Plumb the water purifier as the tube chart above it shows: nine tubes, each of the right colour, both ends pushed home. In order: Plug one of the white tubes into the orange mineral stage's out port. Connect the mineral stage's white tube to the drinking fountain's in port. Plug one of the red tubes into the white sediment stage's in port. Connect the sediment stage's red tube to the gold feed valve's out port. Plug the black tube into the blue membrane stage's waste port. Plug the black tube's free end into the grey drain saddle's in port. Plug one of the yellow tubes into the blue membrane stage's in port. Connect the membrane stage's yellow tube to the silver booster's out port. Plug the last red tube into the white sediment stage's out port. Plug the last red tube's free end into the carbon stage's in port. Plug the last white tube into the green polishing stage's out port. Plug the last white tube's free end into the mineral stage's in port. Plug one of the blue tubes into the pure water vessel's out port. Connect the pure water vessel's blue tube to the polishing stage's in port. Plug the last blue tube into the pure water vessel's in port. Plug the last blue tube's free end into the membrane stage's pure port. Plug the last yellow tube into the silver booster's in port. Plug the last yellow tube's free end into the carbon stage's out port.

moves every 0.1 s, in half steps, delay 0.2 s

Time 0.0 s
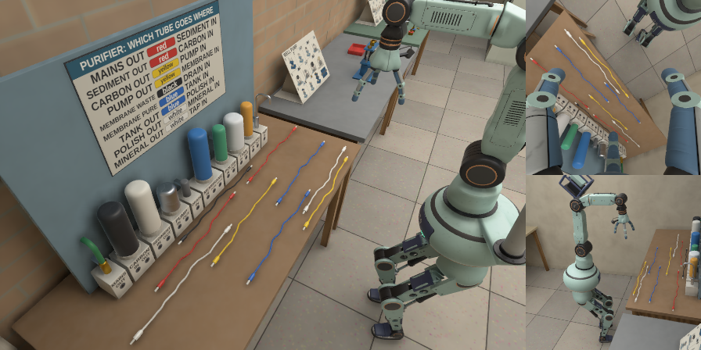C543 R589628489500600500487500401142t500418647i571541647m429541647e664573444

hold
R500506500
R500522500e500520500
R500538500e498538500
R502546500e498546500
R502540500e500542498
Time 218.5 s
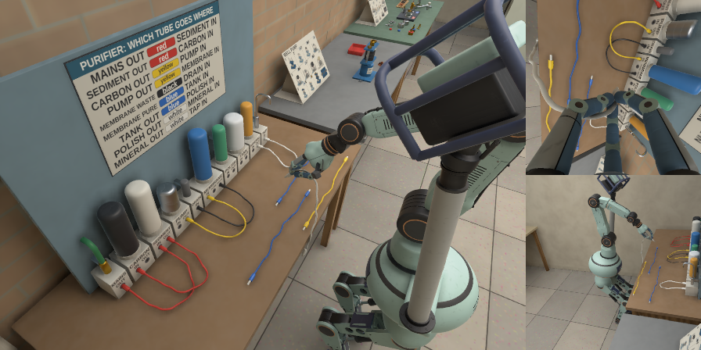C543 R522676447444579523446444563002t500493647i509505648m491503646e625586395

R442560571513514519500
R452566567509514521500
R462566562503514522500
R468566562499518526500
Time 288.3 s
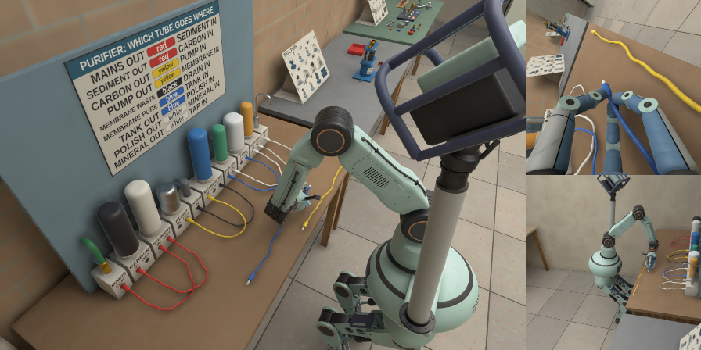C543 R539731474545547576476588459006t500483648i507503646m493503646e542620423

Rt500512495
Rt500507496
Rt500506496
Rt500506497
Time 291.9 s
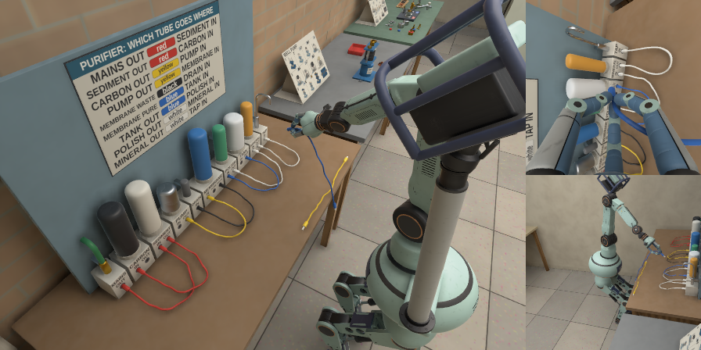C543 R527679507448560561526579445003t500490648i507506646m493506646e596586412

R457592488511476519500
R450582491515476519500
R446574497519478521500
R442566503523480523500
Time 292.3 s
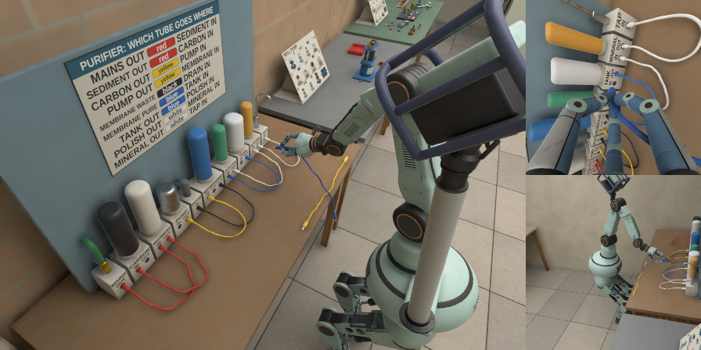C543 R518700505431549553524585453003t500490648i507506646m493506646e583594431

R439562509525482523500
R439560515521488521500
R443558519515492517500
R451554519510496509500t500506497
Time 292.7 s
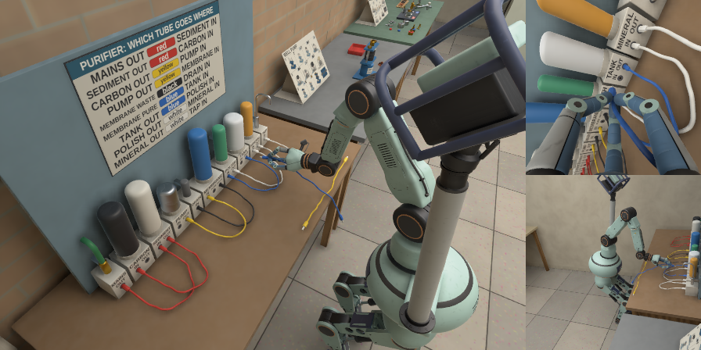C543 R504715506417527548515595473003t500490648i507506646m493506646e565617455

R459546518
R471534512
R481524509
hold
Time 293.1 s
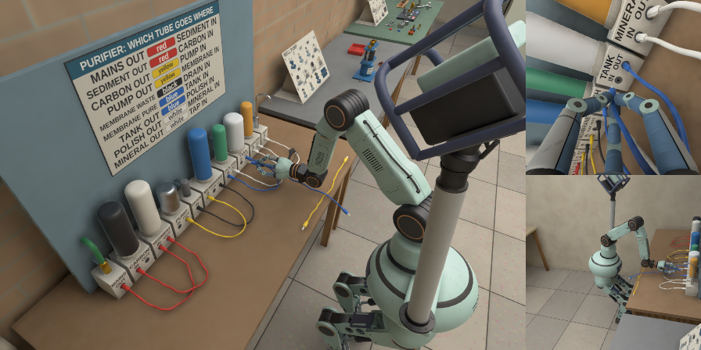C543 R494724510414519547510597479003t500490648i507506646m493506646e558628460

hold
R500500500
hold
hold
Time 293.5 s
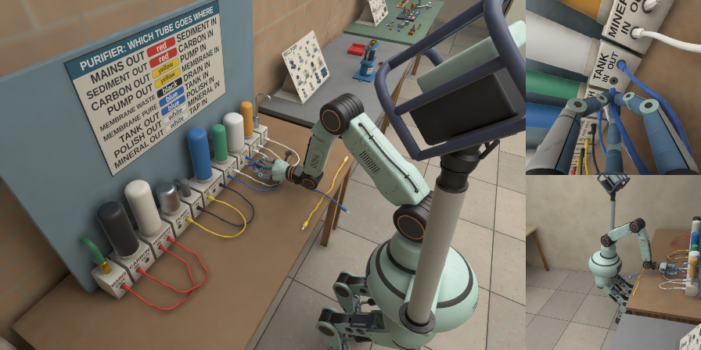C543 R492727511414519548510597479003t500490648i507506646m493506646e557631461

hold
R494504506502500502500
R489506511502502506500
R487508513504504506500
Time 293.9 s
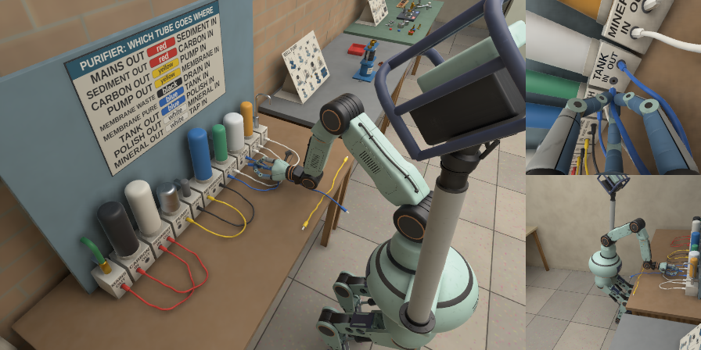C543 R492727511414519548510597479003t500490648i507506646m493506646e556632461

R487506513504504506500
hold
hold
R500500500
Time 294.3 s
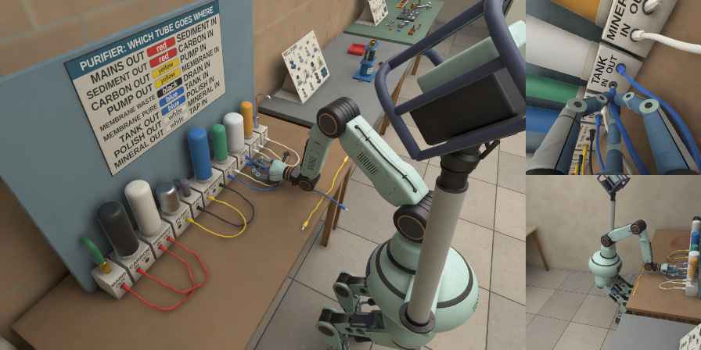C543 R490729514414515550505598481003t500490648i507506646m493506646e555635462

hold
hold
R496500502
R490502503
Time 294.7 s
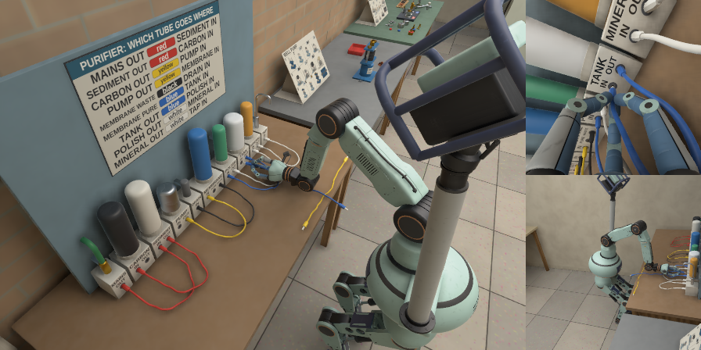C543 R489729514415514550505598481003t500490648i507506646m493506646e554636462

R488502505
R488504505
R488506503500500498500
R488508503498500496500
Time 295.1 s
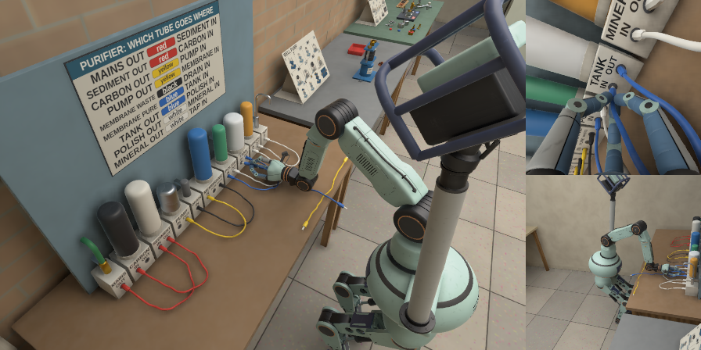C543 R488729515415514550505598481003t500490648i507506646m493506646e554636462

R486508505498500496500
R481506509498500498500
R477502511t500511494
R475500513t500515491
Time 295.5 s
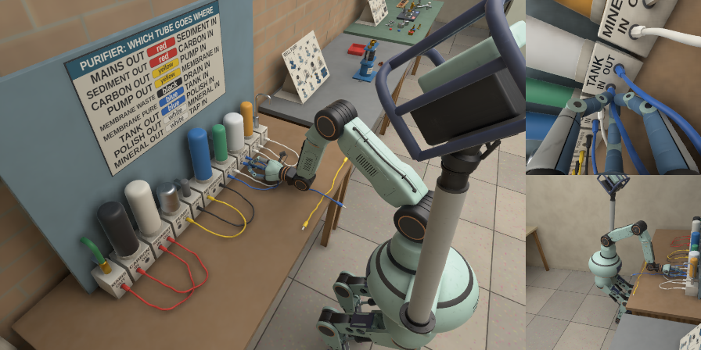C543 R486731515415516550507598480003t500490648i507506646m493506646e553637462

R475500515t500519488m506491496
R475500515t500521485m508487494
R479500513t500523484i496493498m508484493
Rt500525484i494489497m506482494
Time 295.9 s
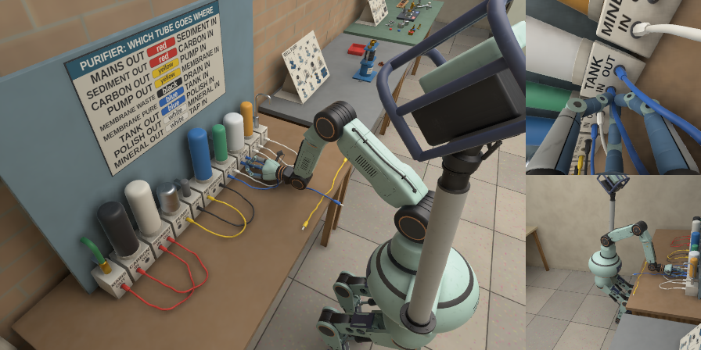C543 R483731517415517550507598479003t500491646i506507645m494507645e552638462

R483502509t500524485i494486497m505481495
R490502505
R496500502
R502500500t500507497i497495497m504495497
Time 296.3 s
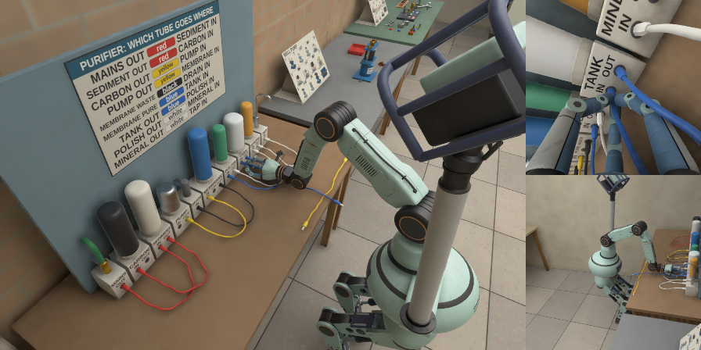C543 R483731517415517550507598479002t500491646i506507645m494507645e552638462

R500500500t500512494i497496498m506492495
Rt500517491i497497498m505494496
Rt500521487m503495497
Rt500524485m503496498
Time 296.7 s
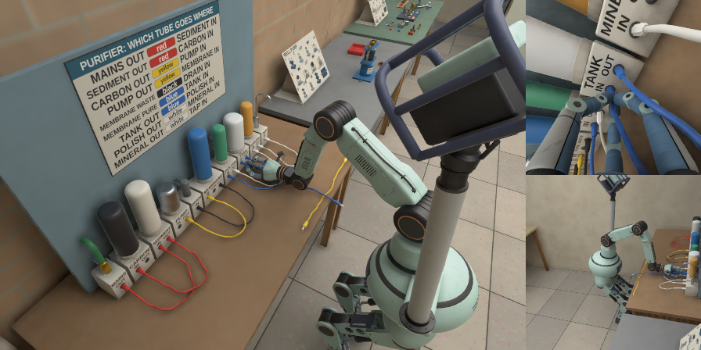C543 R484731516415517550507598479002t500490647i507506646m494506646e553637462

Rt500526482
Rt500499495i510502500m489502501
Rt500490498m489502501
Rt500490498i510503501
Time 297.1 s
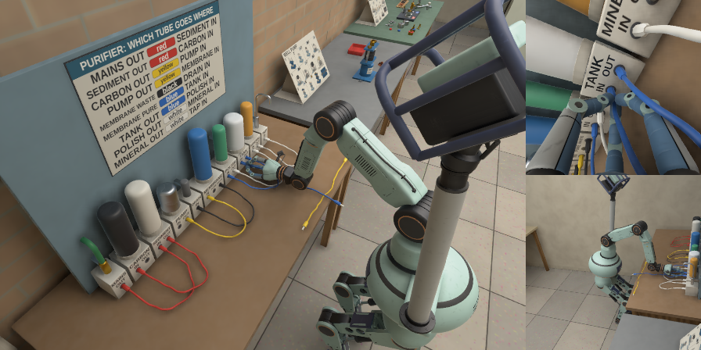C543 R484731516415517550507598479003t500493646i508508647m493509645e553637462

Rt500482503i505503501m495502501
Rt500479503
Rt500478503
Rt500478501m499500500
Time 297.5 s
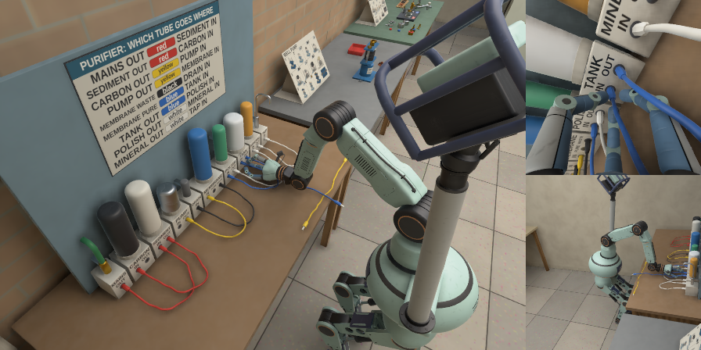C543 R483731516415517550507598479023t500481644i517510647m483510647e552638462

Rt500482500
hold
hold
hold
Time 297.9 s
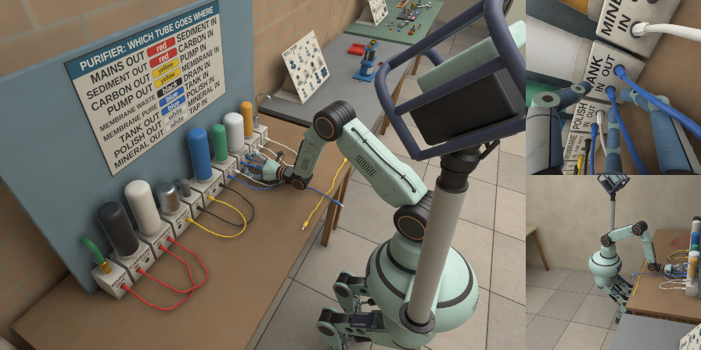C543 R483731516415517550507598479042t500453647i517510647m483510647e553638462

hold
R506488496
R512474493498500500500
R521460487490504499500
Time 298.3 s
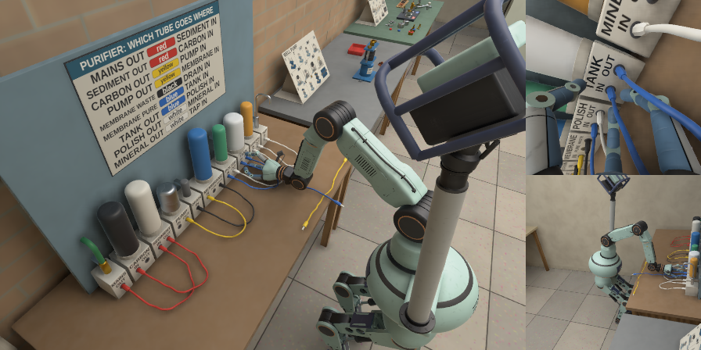C543 R483731516415517550507598479046t500448647i517510647m483510647e553638462

R523454485478508499500
R521462487462514500500
R517474489446520503500
R513480491438528504500
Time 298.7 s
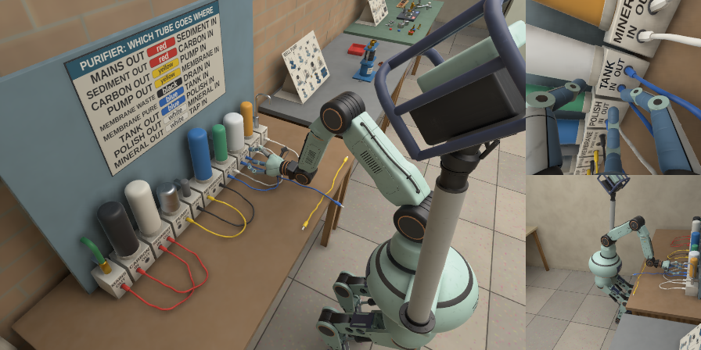C543 R488722514417523551506594468046t500448647i517511647m482510647e556628458

R513482491436532506500
R513482491435536508500
R513484491435542508500
R511484491439544509500
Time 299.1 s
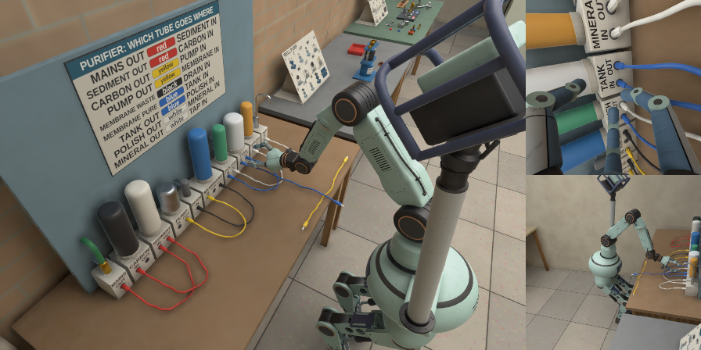C543 R492718512428546552487565425046t500448647i518511647m482510647e563612447

R510484493441546509500
R510484493448544505500
R513484491452542499500
R512484493458538496500
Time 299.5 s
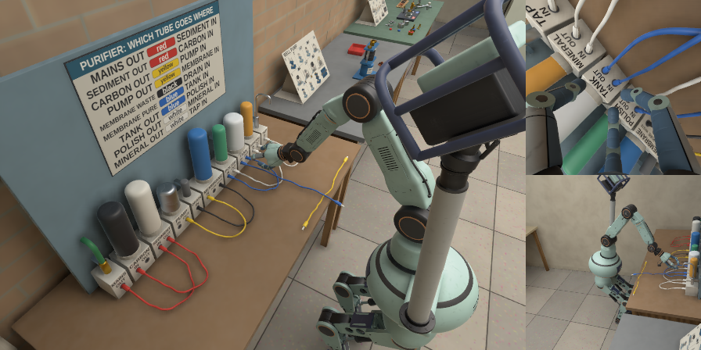C543 R494716510440562551460531414046t500448647i518511647m482510647e566607441

R510486495464534494500
R506492496466534494500
R500498500466534494500
R494506504466540496500
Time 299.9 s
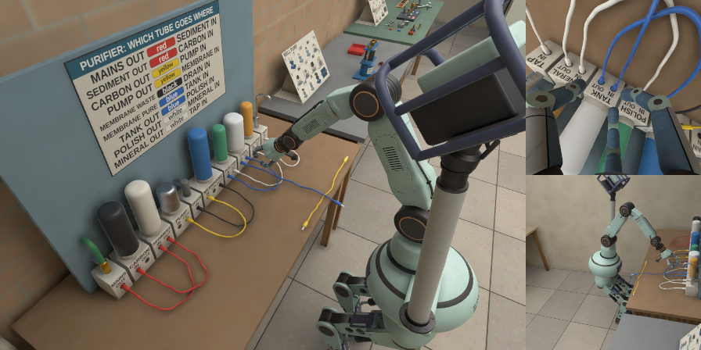C543 R497713508457580543434505425046t500448647i518511647m482510647e569603437

R488512507464546498500
R485514509462556500500
R485516509462562502500
R485516509462570502500
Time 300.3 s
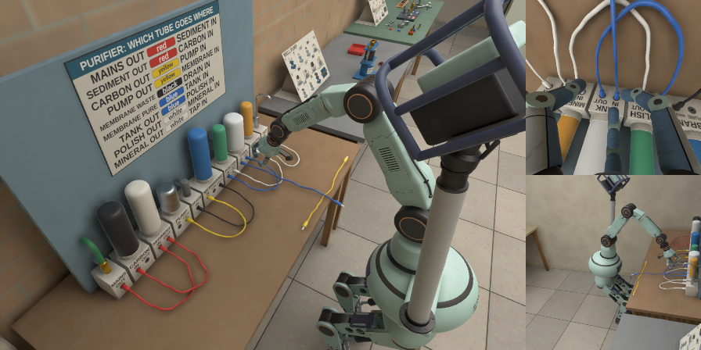C543 R496715509470589534415491448046t500448647i518511647m482510647e566606439

R487516509464572502500
R485516509464572498500
R485518511466568496500
R487522511472562494500
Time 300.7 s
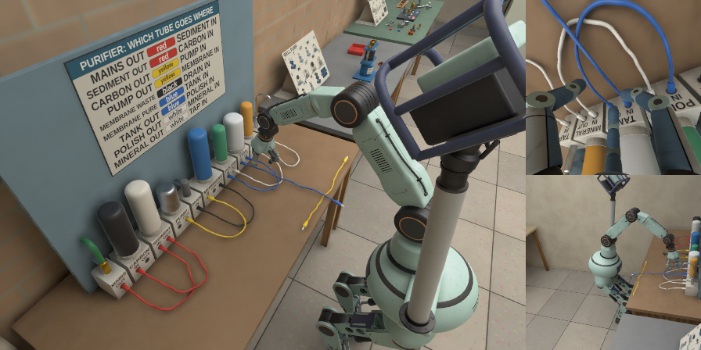C543 R493719510485597517402484509046t500448647i518511647m482510647e558616447

R490528507476554493500
R494542506486534495500
R498554504494516500500
R500548500498506500500
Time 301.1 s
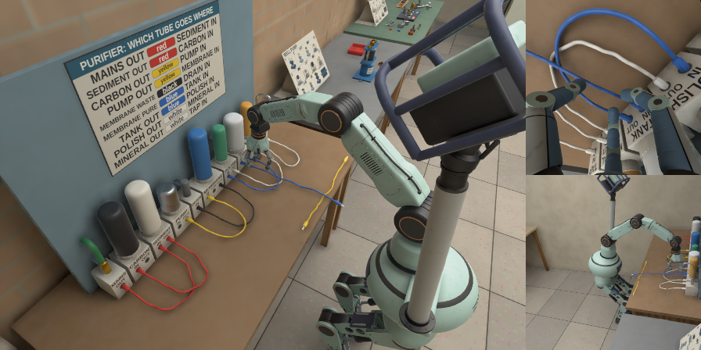C543 R491726512494600504412493548046t500448647i518511647m482510647e552628454

R500532500
R500516500
hold
hold
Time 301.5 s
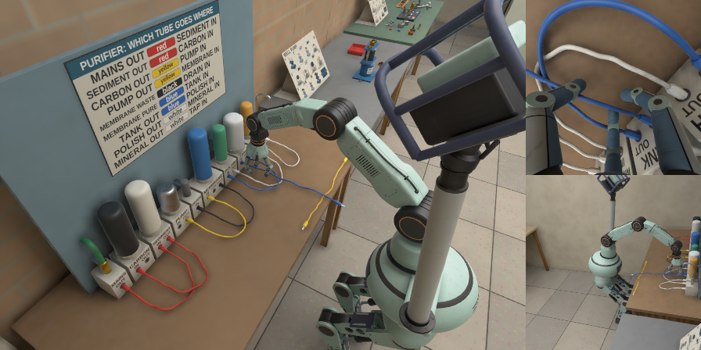C543 R491733512494600503414494550046t500448647i518511647m482510647e551632455

R500500500i492495500m508495500
Ri491494500
Ri490494499m509495499
Ri493496498m508496498
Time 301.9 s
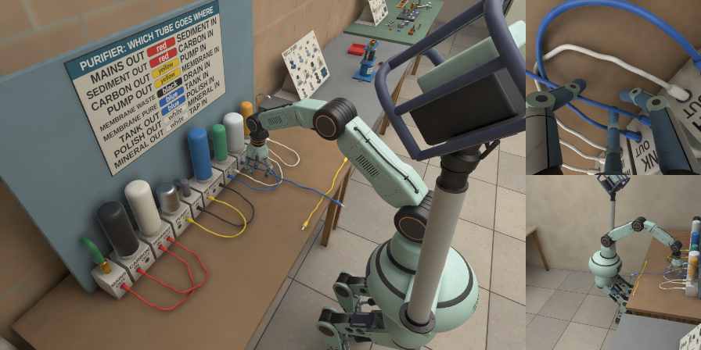C543 R491733512494600503414493550039t500448647i513507648m487507647e551632456

hold
Rm503498499
hold
hold
hold
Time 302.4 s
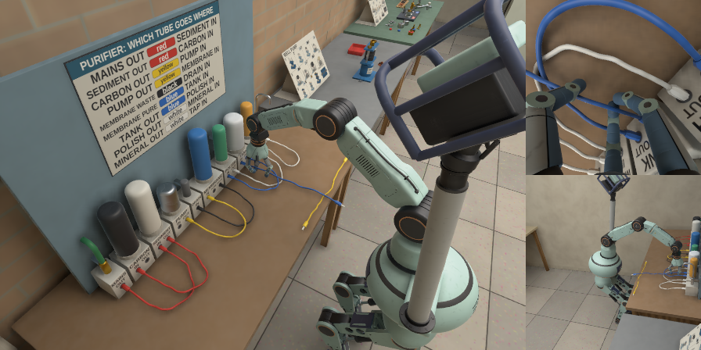C543 R491733512494600503414493550029t500448647i507504646m493504646e551632456

R506494492498504498500
R515484483496506496500
R526472469494510494500
R538462458493514490500
R549464451491514487500
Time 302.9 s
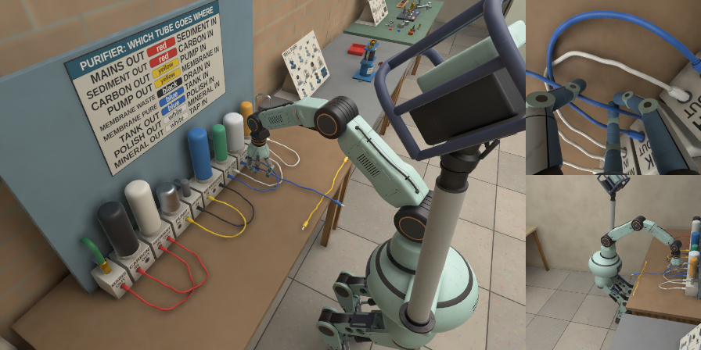C543 R494730508497600501416497554030t500448647i507504646m493504646e552628454

R557466445491512485500
R572476438491508487500
R584486431491504487500
R592490427491500487500
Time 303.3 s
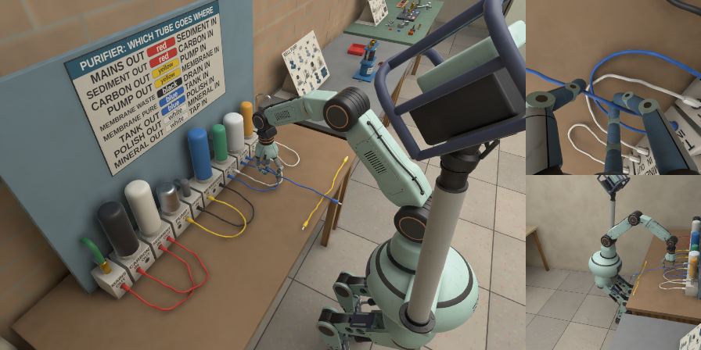C543 R505724498505600496421507561030t500448647i507504646m493505647e556620449

R594492425491500487500
R594492427491500489500
R592496429491500487500
R586504433485500481500
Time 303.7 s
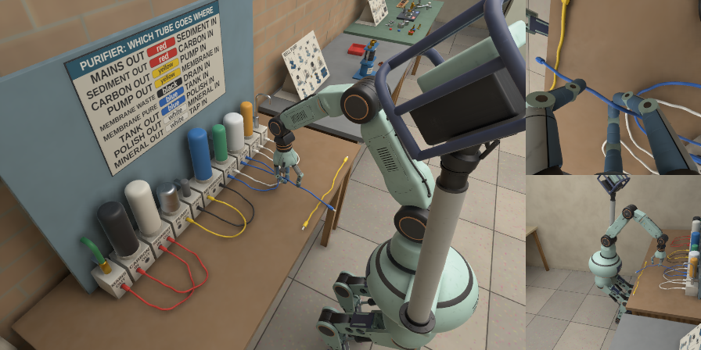C543 R527721480513599489422517561031t500448647i507505646m493506647e567605439

R578512438479500475500
R567518446476500469500
R559520453472500464500
R546518465466500458500
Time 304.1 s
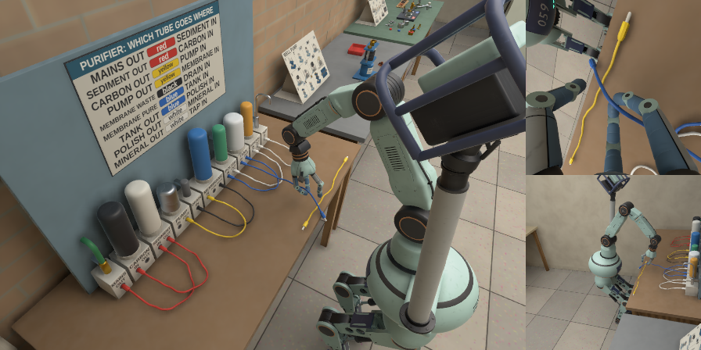C543 R545723466529593477427538557030t500448647i507505646m493505646e569603437

R533518476463500454500
R523518483463500452500
R519516485463500452500
R515512487470500460500
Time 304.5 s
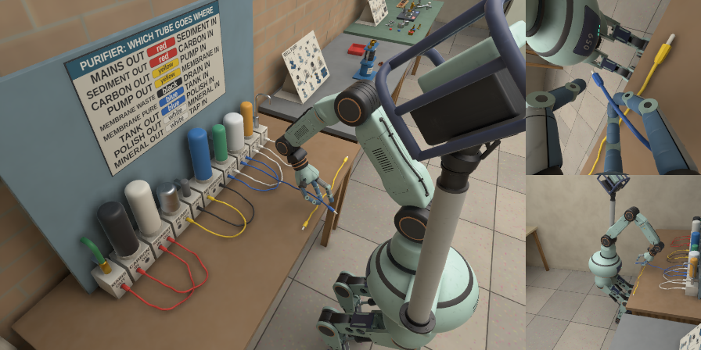C543 R553726460553573457442568545029t500448647i507504646m493504646e562612444

R511508491479500473500
R504504494489500485500
hold
R500500500
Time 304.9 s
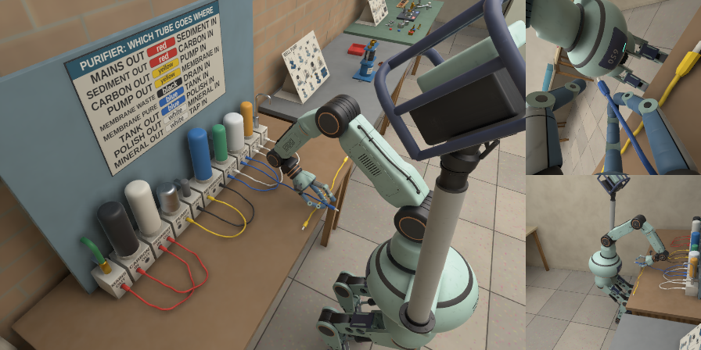C543 R556727457569548445463588530029t500448647i507504646m493503646e552628453

hold
Rt500511500i497498498m503499498
Rt500518501
Rt500513503
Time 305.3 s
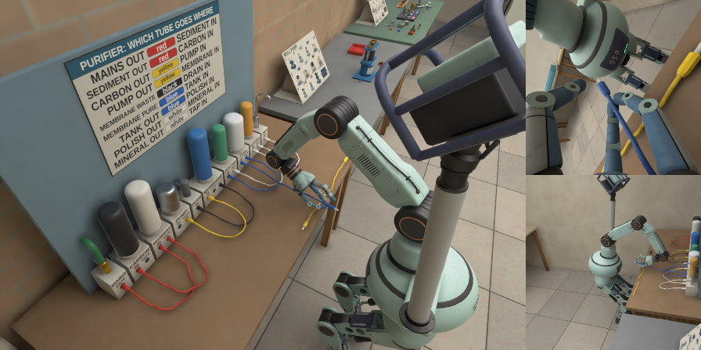C543 R556727457569547445463588529029t500448647i507504646m493503646e551629454

Rt500513503
Rt500515501
Rt500518499
Rt500520496
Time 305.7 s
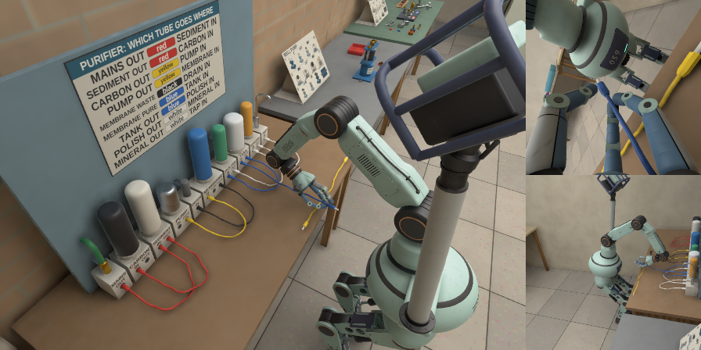C543 R556727457569547445463588529015t500467650i506503645m494503645e551629454

Rt500519495
Rt500520493
Rt500521492
Rt500515494
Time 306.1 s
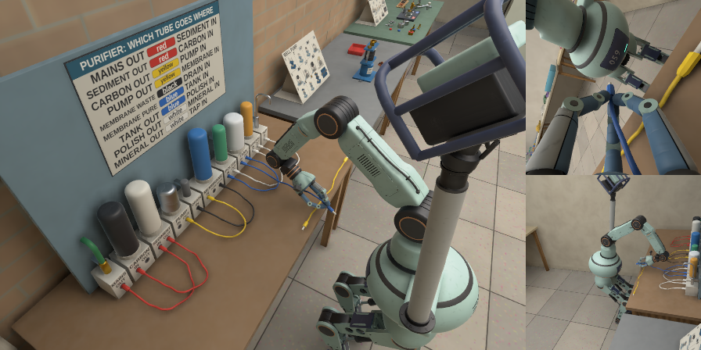C543 R556727457569547445463588529002t500488648i506505645m494504645e551629454

Rt500508496
Rt500506496
Rt500506496
hold
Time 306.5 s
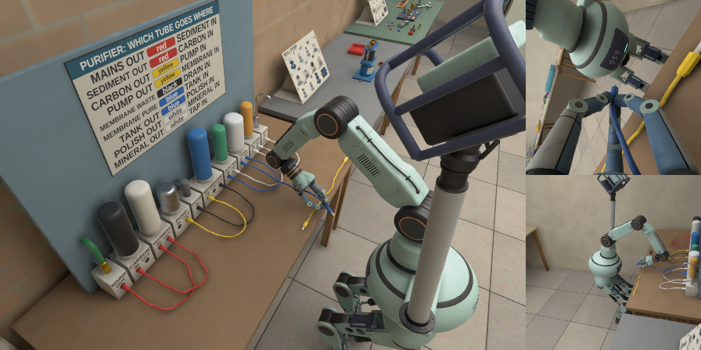C543 R556727457569547445463588529002t500490648i506507646m494506645e551629454

R496496498508500502500
R490490495518504507500
R481480489533510514500
R471470482549516521500
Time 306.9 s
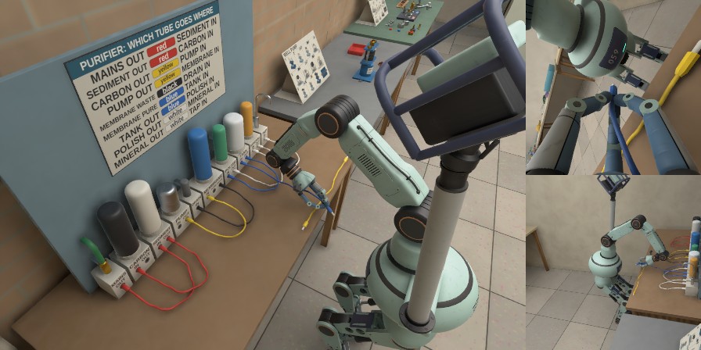C543 R556727457568550447462587533002t500489648i506506646m494505645e552628453

R463462480559524527500
R459458478562530534500
R457458476560538537500
R455458475556544539500
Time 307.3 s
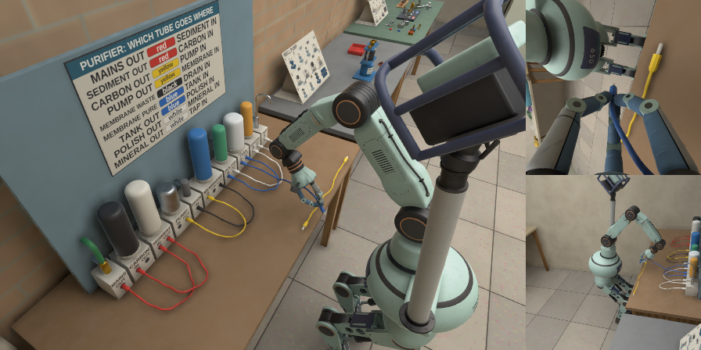C543 R548721454551577463457561567002t500489648i506506646m494505645e560611441

R457460476548550543500
R457462478540552544500
R457464480531556546500
R453468481525558546500t500509496
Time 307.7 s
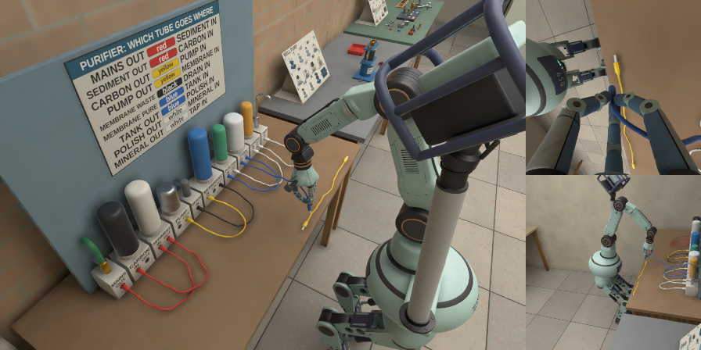C543 R538713449515598487474516595003t500488648i506506646m494505645e579593423

R449474485517560547500t500515492
R445480489509558547500t500520487
R438484495505552546500t500525483
R434486496501544546500t500515492
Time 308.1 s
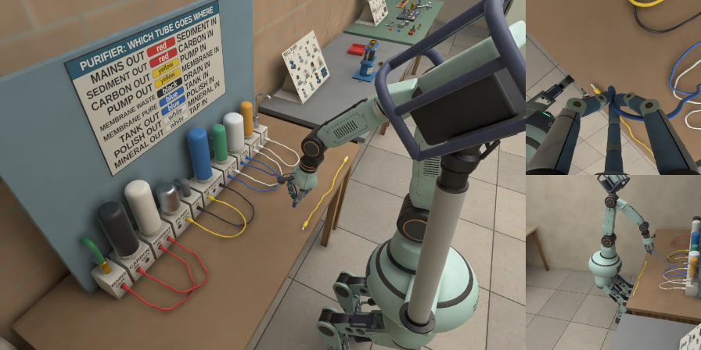C543 R526707446480598505516498599003t500489648i507507646m494505645e594587412

R432488498500534544500t500508496
R432490498502528544500t500506498
R430492498502526542500t500506497
R430492496500522542500t500508496
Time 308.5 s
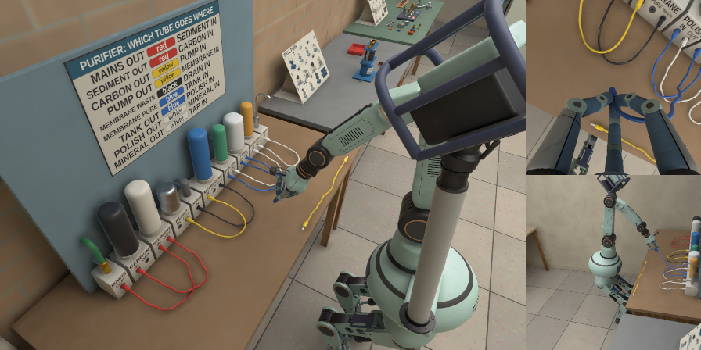C543 R509703446450584518547509588003t500490648i507508646m494506646e596586411

R430494496494524544500t500512493
R434500500487528545500t500513492
R441512511481534545500t500510494
R453524519474538543500t500507496
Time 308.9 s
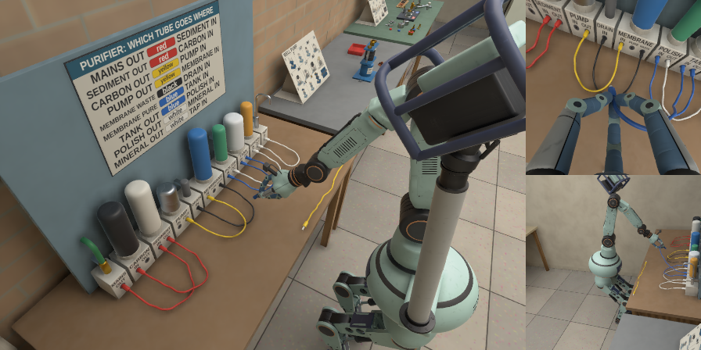C543 R494701446430566527557529577003t500490647i507507646m493505646e587589414

R460534528469542544500t500506497
R464540534467544546500
R468542536467540548500
R472540536467536548500
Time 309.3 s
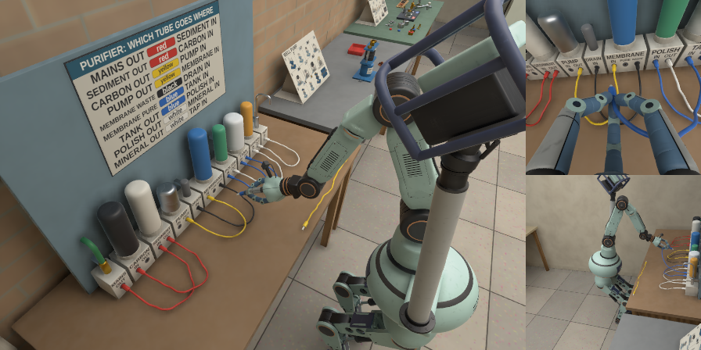C543 R484706452421548538561564547003t500489647i507507646m493505646e569597419

R472540536471532548500
R470540536475528549500
R468542534480520541500
R464546532486514531500
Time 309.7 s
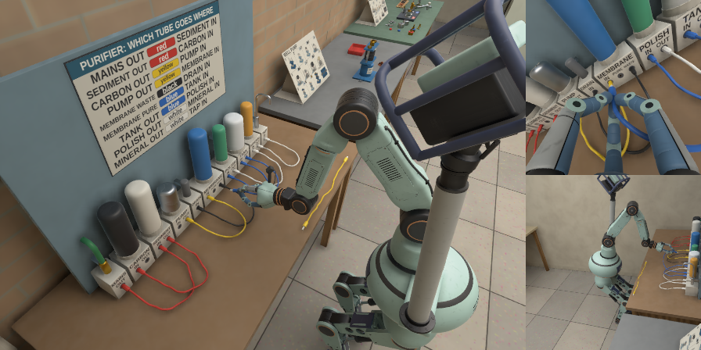C543 R479713459418531548544587520003t500489647i507507646m494505646e555607424

R460548530493508520500
R460548526
R471538518500500502500
R481524513
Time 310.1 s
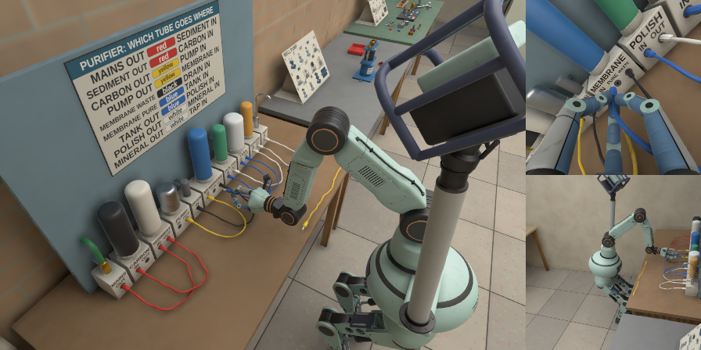C543 R471723466417519553527596508003t500490647i507507646m493505646e541624429

R490512505
hold
hold
hold
